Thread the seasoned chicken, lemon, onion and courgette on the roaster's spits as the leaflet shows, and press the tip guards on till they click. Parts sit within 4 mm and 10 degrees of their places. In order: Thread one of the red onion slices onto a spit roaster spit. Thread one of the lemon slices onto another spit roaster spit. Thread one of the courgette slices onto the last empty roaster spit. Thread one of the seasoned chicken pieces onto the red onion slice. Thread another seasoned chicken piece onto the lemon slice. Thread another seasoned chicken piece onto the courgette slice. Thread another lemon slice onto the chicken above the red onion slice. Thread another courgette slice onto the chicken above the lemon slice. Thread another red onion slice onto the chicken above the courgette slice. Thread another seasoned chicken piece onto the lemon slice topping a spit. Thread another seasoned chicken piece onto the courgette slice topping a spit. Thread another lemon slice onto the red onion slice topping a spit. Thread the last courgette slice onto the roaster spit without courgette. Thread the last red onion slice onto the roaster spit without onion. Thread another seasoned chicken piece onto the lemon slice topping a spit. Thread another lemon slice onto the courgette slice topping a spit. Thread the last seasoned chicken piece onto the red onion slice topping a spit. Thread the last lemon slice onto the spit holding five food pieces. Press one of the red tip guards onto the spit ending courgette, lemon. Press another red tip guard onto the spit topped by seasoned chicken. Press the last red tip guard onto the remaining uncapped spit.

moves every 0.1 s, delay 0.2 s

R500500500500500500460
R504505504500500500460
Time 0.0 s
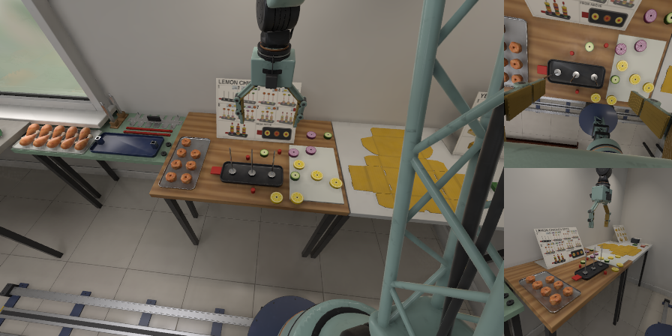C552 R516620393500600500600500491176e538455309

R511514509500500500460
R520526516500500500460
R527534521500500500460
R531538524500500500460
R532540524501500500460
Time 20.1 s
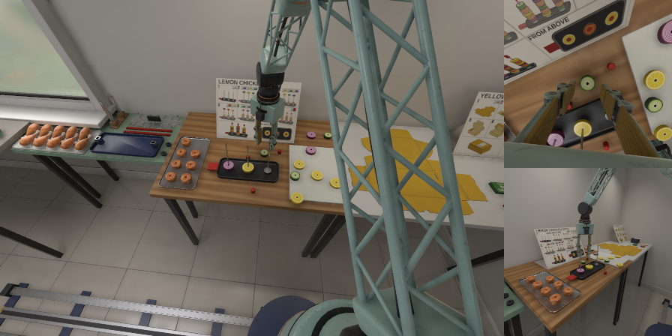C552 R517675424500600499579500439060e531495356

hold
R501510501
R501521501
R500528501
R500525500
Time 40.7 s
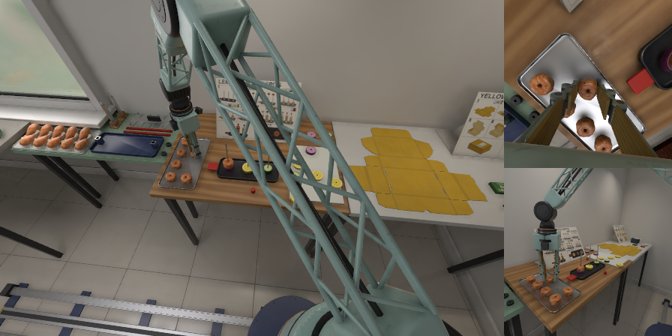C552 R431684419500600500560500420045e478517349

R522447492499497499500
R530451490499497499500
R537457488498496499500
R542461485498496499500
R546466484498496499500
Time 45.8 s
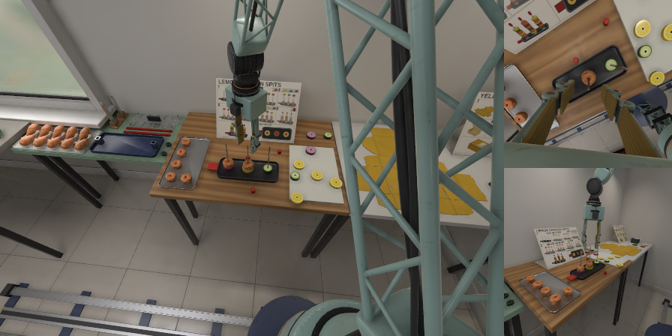C552 R494643396499600501572501431065e521467322

R446509490499504500500
R447517489499504500500
R449523489499504501500
R450527490500503501500
R452528490500503502500
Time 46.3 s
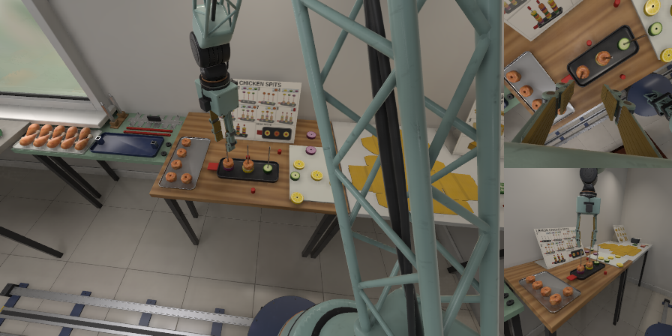C551 R472641391501600500568499426065e509470321

R451529491500503502500
R452531490500504502500
R452531490500503502500
R455532490501503502500
R458532492501503502500
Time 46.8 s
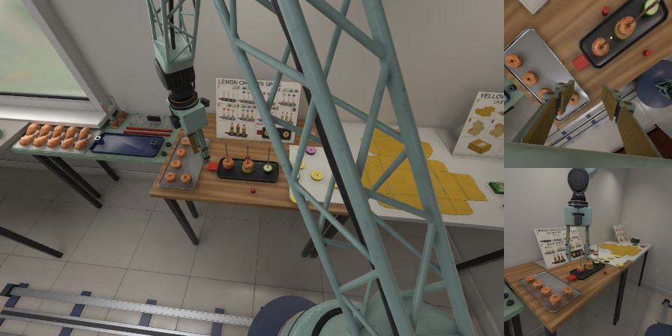C552 R444657385502600500562499422065e487484325

R468529493
R478523496
R489516497
R494511498
hold
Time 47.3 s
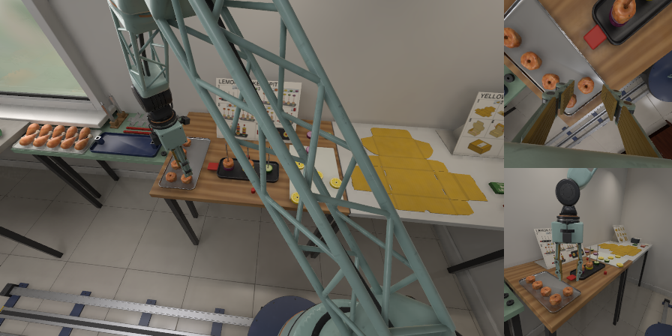C552 R428671382502600500560499420065e474494327

hold
hold
hold
R500510500
R500520500
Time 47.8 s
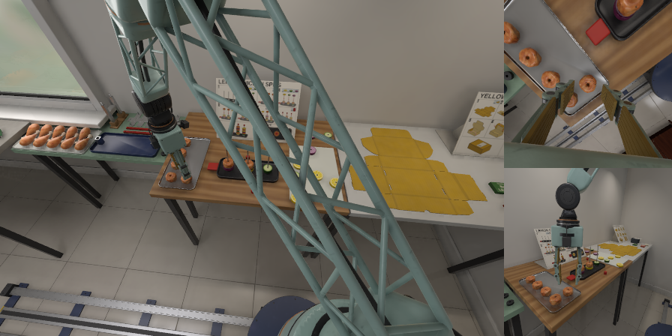C552 R427673381500600500560500420065e474495327

R500527500
R500525500
R500518500
R500513500
R500506500
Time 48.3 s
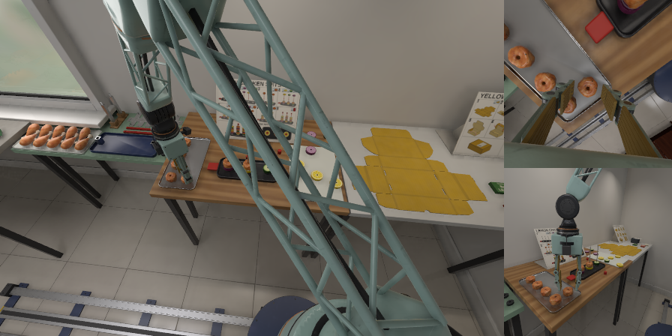C552 R427683381500600500560500420065e470502331

hold
hold
R500500499500501500476
hold
R500500500500500500500
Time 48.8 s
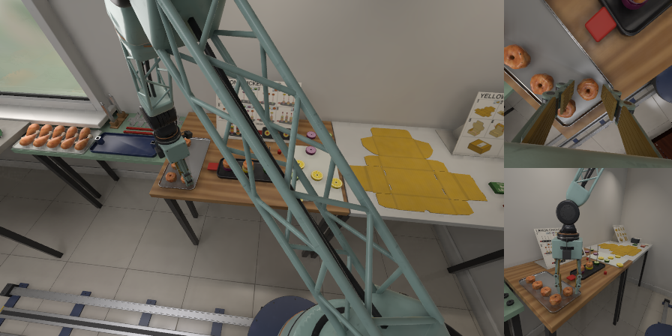C552 R427686381500600500560500420065e470503332

hold
hold
hold
R500500500500500500494
hold
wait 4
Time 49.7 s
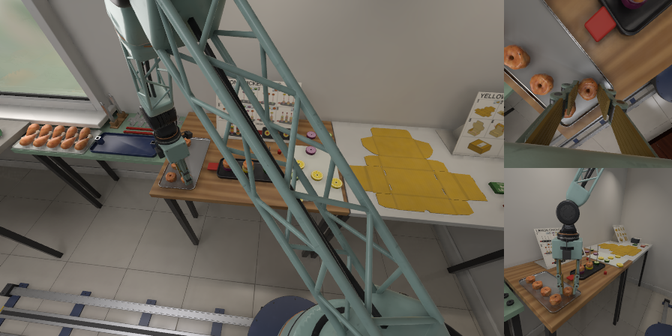C552 R427686381500600500560500420045e470503332

R501486500
R502472500
R506456500500499500500
R511451502499498500500
R520449503499497499500
R528452504499497499500
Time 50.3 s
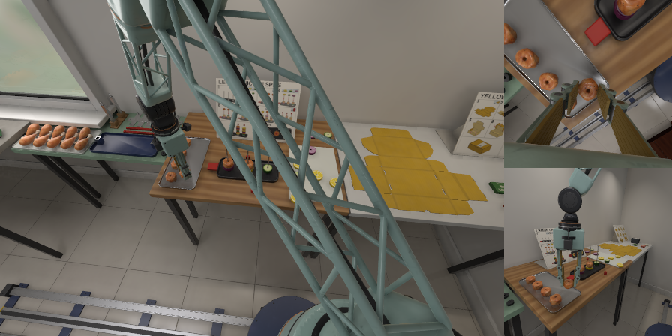C552 R429670382499600501561501421045e477492326

R537459505499497499500
R543463506499497499500
R548469506499497499500
R551475507499497498500
R553480507499496498500
